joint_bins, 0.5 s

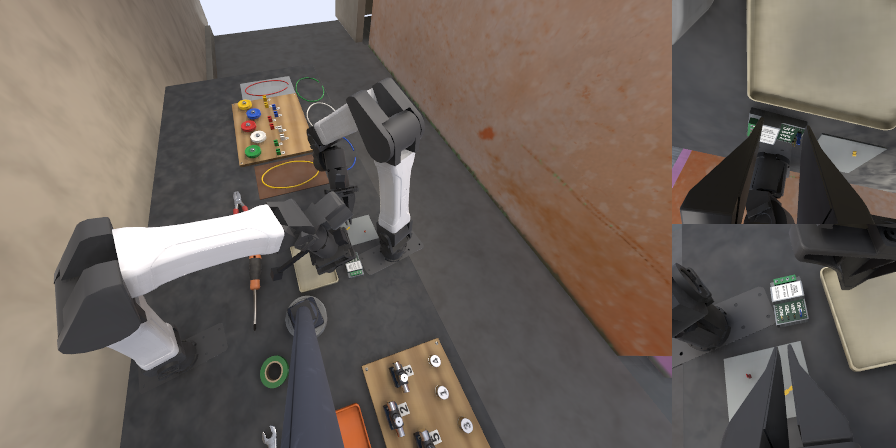R joints 13 17 117 90 71 19, 167 -205 894, -71 17 -68, 23 97 0, 8. L joints 83 19 98 40 79 -15, 91 -105 855, -14 -40 -91, 98 -19 -7, 35. Camera -101 -30 1428, 44 -23 -87, -45 -89 0

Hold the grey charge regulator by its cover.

128 128 128 128 128 128 28 138 133 143 85 133 132 119
